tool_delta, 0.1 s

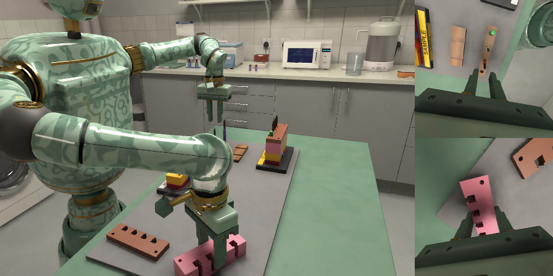R -7 429 433, 0 100 0, -56 0 83, 45. L 16 338 976, 0 100 0, -92 0 39, 24. Base. Camera 468, -1 39 92, 100 3 0

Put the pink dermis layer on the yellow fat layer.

R497504477500499505494 L500500500500500500500
